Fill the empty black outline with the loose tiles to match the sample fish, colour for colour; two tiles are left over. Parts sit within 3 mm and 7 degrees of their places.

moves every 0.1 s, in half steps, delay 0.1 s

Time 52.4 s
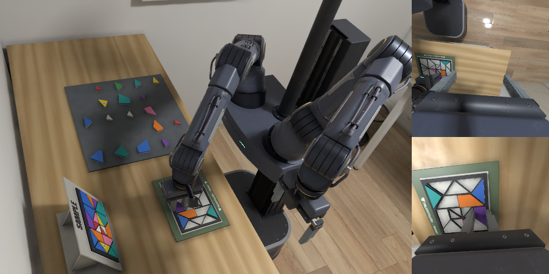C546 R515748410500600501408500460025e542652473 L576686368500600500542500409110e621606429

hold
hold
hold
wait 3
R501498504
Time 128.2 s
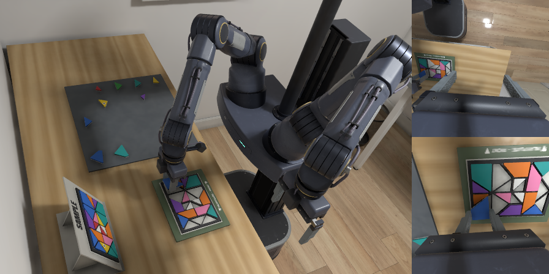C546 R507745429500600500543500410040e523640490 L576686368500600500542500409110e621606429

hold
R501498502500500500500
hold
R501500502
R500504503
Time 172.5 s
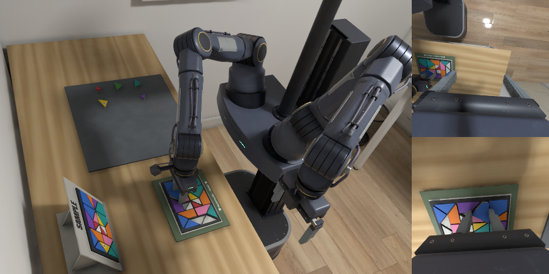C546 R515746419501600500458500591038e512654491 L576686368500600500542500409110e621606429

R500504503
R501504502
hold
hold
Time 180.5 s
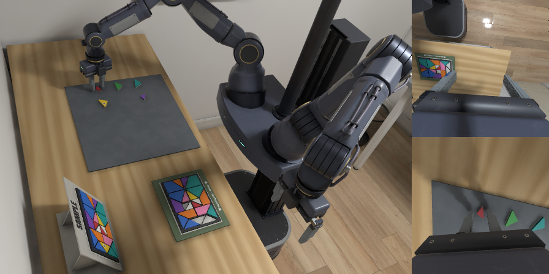C546 R429748540501600500574500567030e492650564 L576686368500600500542500409110e621606429

R501504502
hold
R503500500500502500478
hold
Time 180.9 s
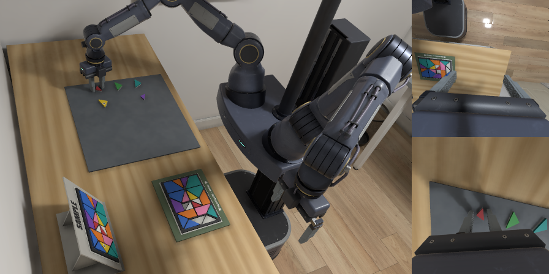C546 R429749540501600500574500567030e492651564 L576686368500600500542500409110e621606429

hold
hold
hold
hold
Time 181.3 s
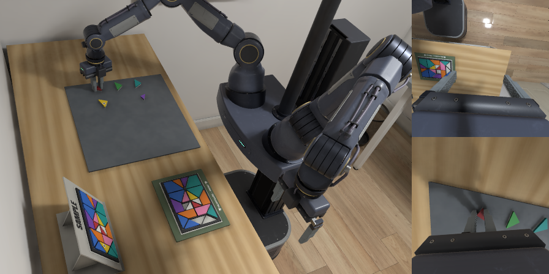C546 R429749540501600500575499566015e492651564 L576686368500600500542500409110e621606429

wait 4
R502498499
hold
hold
hold
R503484500
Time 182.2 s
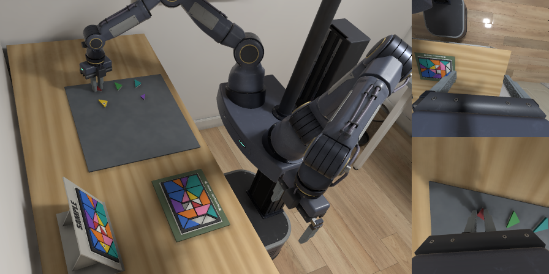C546 R429749540501600500575499566015e492651564 L576686368500600500542500409110e621606429

R504470499
R511466489498502501500
R522472473500506500500
R541478445500514500500
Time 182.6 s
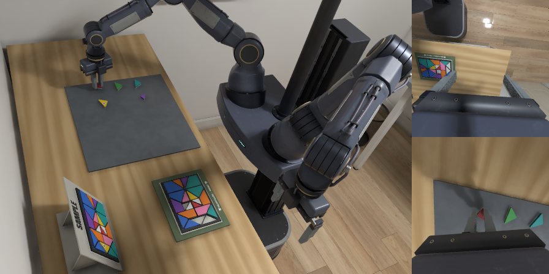C546 R430744539500600500575500566015e494648564 L576686368500600500542500409110e621606429

R559482420500520500500
R570488407500524500500
R575494401500526500500e514470456
R578496395500526500500e512474450
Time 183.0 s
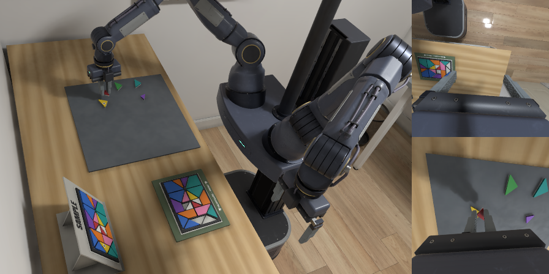C546 R441741523500600500583500555015e497639558 L576686368500600500542500409110e621606429

R578498395499526498500
R578498398499526498500
R578500398500526500500
R578498398500526500500
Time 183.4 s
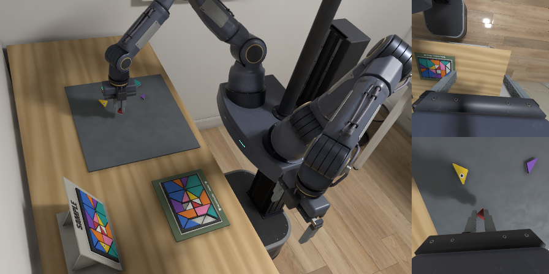C546 R458741500500600500593500537015e500634546 L576686368500600500542500409110e621606429

R576498399500526500500
R578498398499526498500
R576498399499526498500
R573500399500526500500
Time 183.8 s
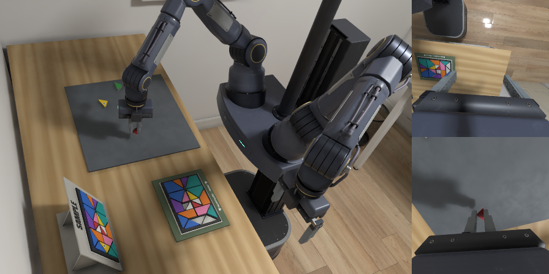C546 R475741477500600500598500518015e504631529 L576686368500600500542500409110e621606429

R575500398500526500500
R576498399500526500500
R576500399500526500500
R576504399497526500500
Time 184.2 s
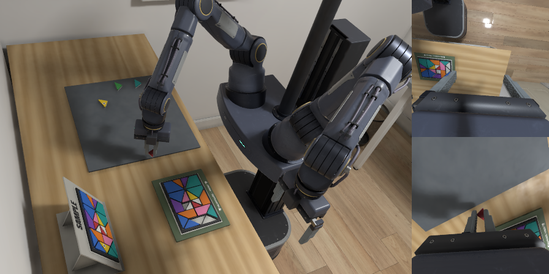C546 R491741454500600500600500498015e511633511 L576686368500600500542500409110e621606429

R575508401497526500500
R578510398499526498500
R576512399500524500500
R568512411498522501500
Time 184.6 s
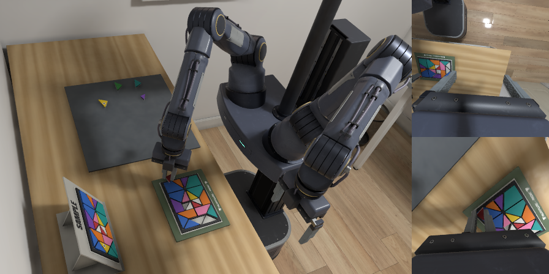C546 R507743431500600500598500478015e521638493 L576686368500600500542500409110e621606429

R556510428498520501500
R537508453497514500500
R518504478
R506502495500502500500
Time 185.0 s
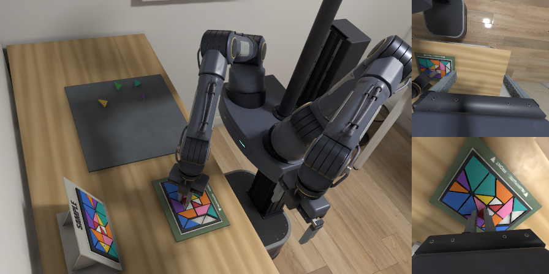C546 R519745414500600500593500464015e530646481 L576686368500600500542500409110e621606429

hold
hold
R500498503
hold
hold
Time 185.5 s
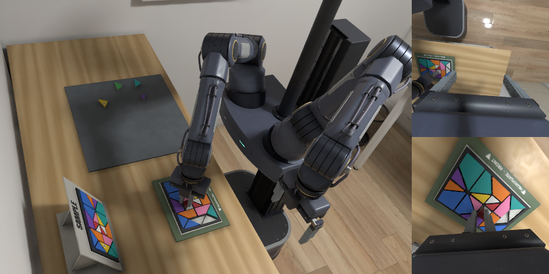C546 R520746413500600500593500463015e531647480 L576686368500600500542500409110e621606429

R500498503
R498498504
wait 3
R501502502
R501506502
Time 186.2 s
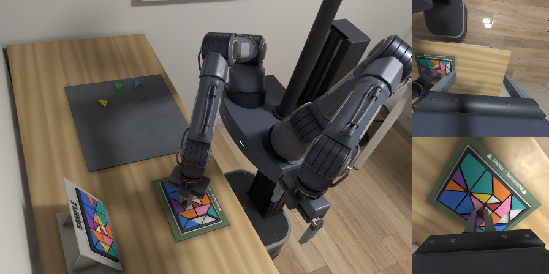C546 R520746414500600500593500463015e531647481 L576686368500600500542500409110e621606429

R501506502
R500504503
R500504503
hold
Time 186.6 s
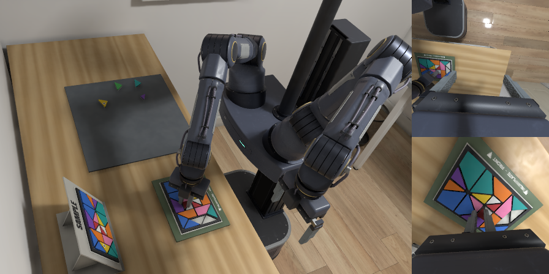C546 R520747414500600500593500463015e531648480 L576686368500600500542500409110e621606429

hold
hold
R502498503500500500510
R502498503500500500506
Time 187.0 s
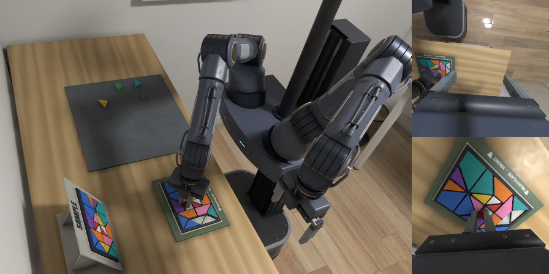C546 R520747414500600500593500463015e531648480 L576686368500600500542500409110e621606429

hold
hold
hold
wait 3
R500488503
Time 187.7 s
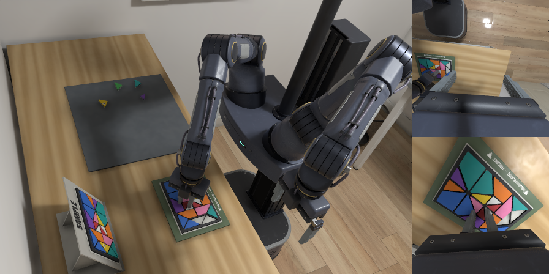C546 R520747414500600500593500463021e531648480 L576686368500600500542500409110e621606429

R499476506
R495474517500498500500
R489476534498496501518
R477480564498492501500
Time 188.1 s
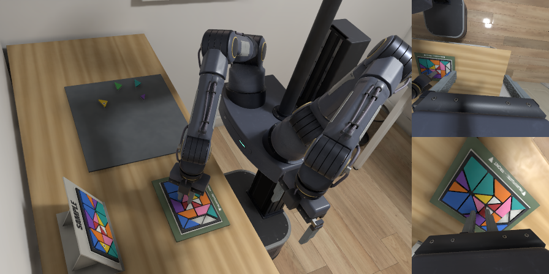C546 R519743416500600500593500464021e530645482 L576686368500600500542500409110e621606429

R466484590500490500500
R460490611502488499500
R457496617500486500500
R457498617500486500500
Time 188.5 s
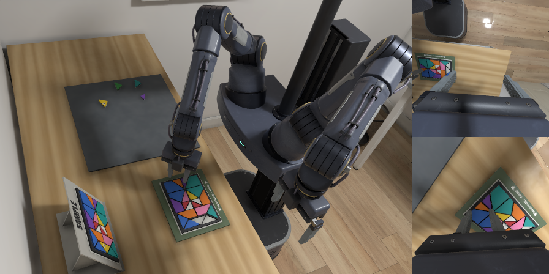C546 R511741436500600500596500472039e525634494 L576686368500600500542500409110e621606429

R456498621500486500500
R456498619500486500500
R456498621502486499500
R456500621502486499500
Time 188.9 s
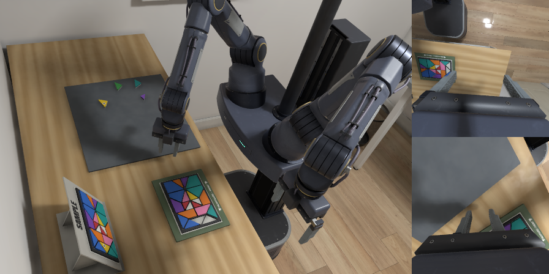C546 R502741462500600499599500483039e518626512 L576686368500600500542500409110e621606429

R456500619500486500500
R457498620500486500500
R457498620501486502500
R457498620501486502500
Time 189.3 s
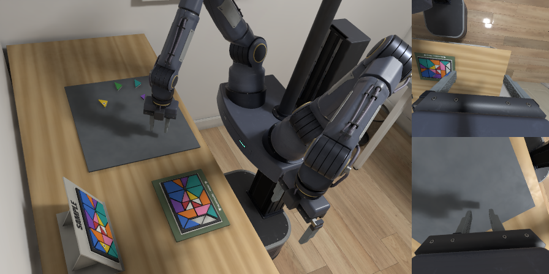C546 R492741488500600499600500494039e514622531 L576686368500600500542500409110e621606429

R456500619500486500500
R456500619502486499500
R456500619502486499500
R456504619500486500500
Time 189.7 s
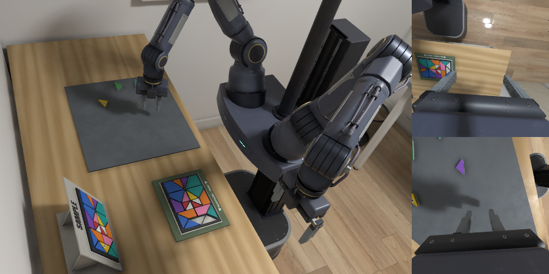C546 R482741514500600500600500504039e513620549 L576686368500600500542500409110e621606429

R457508620501486502500
R457510620501486502500
R458510612500488500500
R462512604500488500500
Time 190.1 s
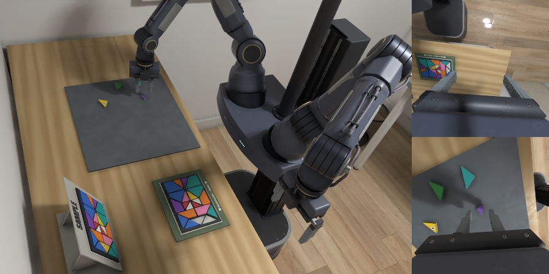C546 R473743540500600500599500515039e514622564 L576686368500600500542500409110e621606429

R467510587501490502500
R480508556501494502500
R491504530500496500500
R497502510
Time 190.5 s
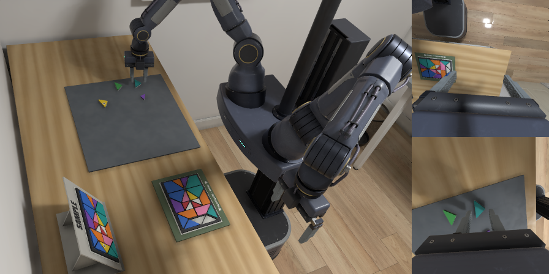C546 R467745556500600499598500521039e513625573 L576686368500600500542500409110e621606429

R501500502
R503498500501500502500
hold
hold
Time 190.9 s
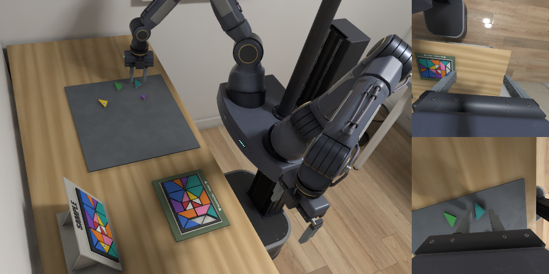C546 R467745556500600500598500522039e513626573 L576686368500600500542500409110e621606429

hold
hold
R502500499
hold
R502500499
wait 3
R503506500
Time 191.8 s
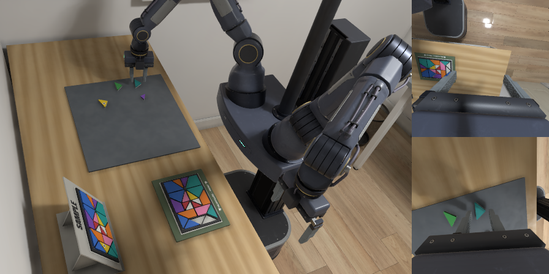C546 R467745556500600500598500522039e513626573 L576686368500600500542500409110e621606429

R503512500
R501514502
R500512500
R501510502
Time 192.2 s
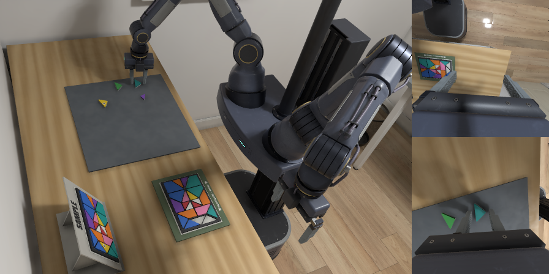C546 R467748556500600500598500522039e512627573 L576686368500600500542500409110e621606429

hold
hold
R502498499500500500476
hold
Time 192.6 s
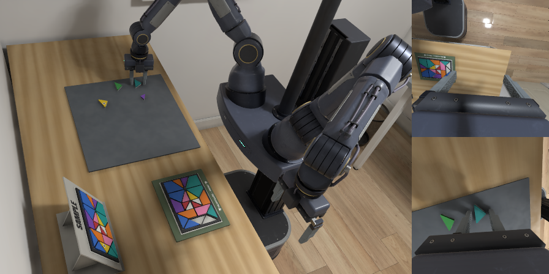C546 R467749556500600500598500522039e511628573 L576686368500600500542500409110e621606429

hold
R501500502
hold
hold
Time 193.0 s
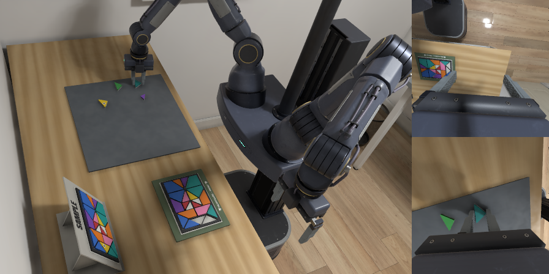C546 R467749556500600500598500522024e511628573 L576686368500600500542500409110e621606429

hold
hold
R503484500
R503470498
R509468485500496500500
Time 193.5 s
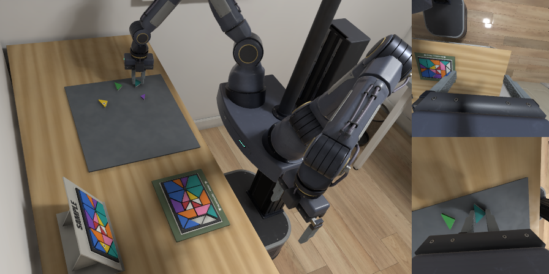C546 R467747556500600500598500522024e512627573 L576686368500600500542500409110e621606429

R517472469500490500500
R530478441500480500500
R543482413500470500500
R552490395500464500500
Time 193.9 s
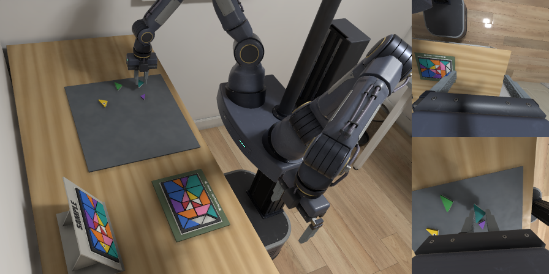C546 R471742546500600500595500533024e515623571 L576686368500600500542500409110e621606429

R556496390499464498500
R557498384499462498500
R557498384500462500500
R557498384500462500500e482508445
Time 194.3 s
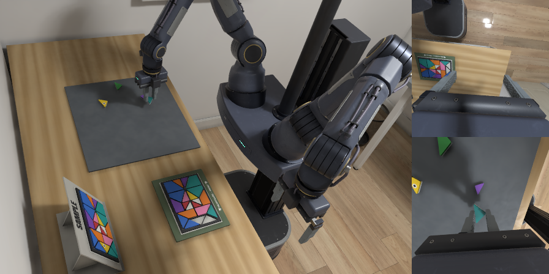C546 R483741521500600500582500558024e514621561 L576686368500600500542500409110e621606429

R557500384497460500500
R556500390497462500500
R558498386500462500500
R556498387500462500500
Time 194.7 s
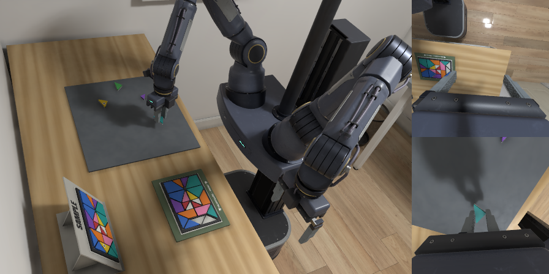C546 R495741496500600500561500579024e510623548 L576686368500600500542500409110e621606429

R557500381499460498500
R555500386497462500500
R556498387498462501500
R556498390498462501500
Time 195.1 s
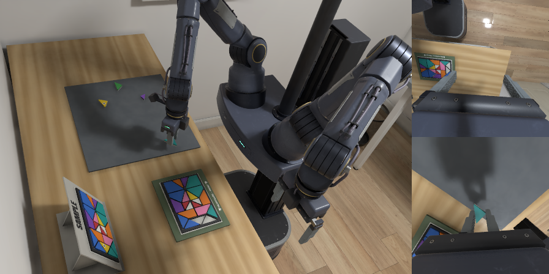C546 R507741470500600500536500593024e508628529 L576686368500600500542500409110e621606429

R556498387500462500500
R555500386500462500500
R555500386497462500500
R556504387497462500500
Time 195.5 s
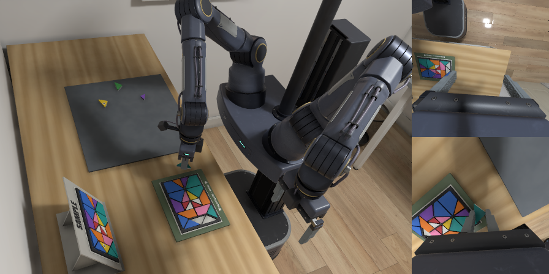C546 R519741444500600501507499600024e510635510 L576686368500600500542500409110e621606429

R556506387498462501500
R556510387498462501500
R554512391497462500500
R549512400497466500500
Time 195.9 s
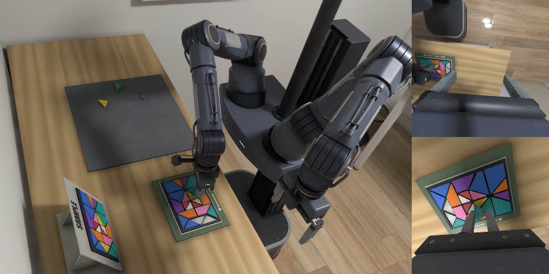C546 R531743419500600501478500598024e517647490 L576686368500600500542500409110e621606429

R540512418498472501500
R526508446498482501500
R513504475497492500500
R502500493
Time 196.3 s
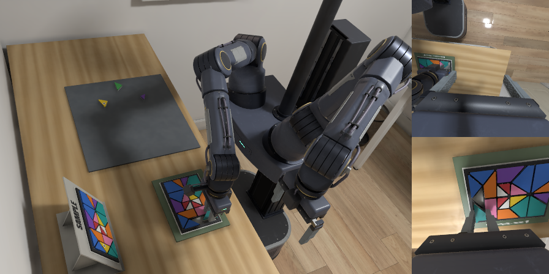C546 R539745403500600500461500592024e528659477 L576686368500600500542500409110e622606429

R500498500500498500500
hold
hold
hold
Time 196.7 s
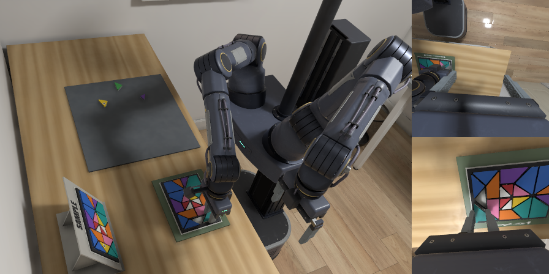C546 R539745403500600500459500591024e528660476 L576686368500600500542500409110e622606429

hold
hold
R501498504
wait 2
R500498503
hold
R500500503
R500504503
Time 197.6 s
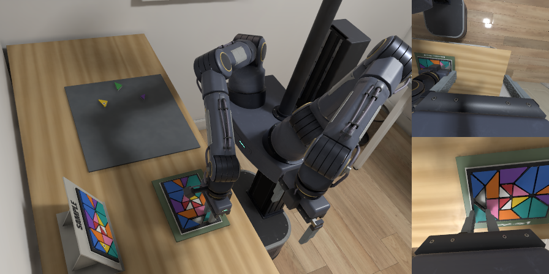C546 R539745403500600500459500591024e528660476 L576686368500600500542500409110e621606429

R501508502
R501506502
R502504503
R501502504
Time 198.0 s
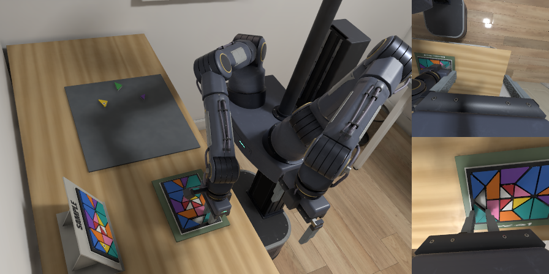C546 R539747403500600500459500591024e528661476 L576686368500600500542500409110e622606429

hold
R500500503500502500500
R501498502
hold
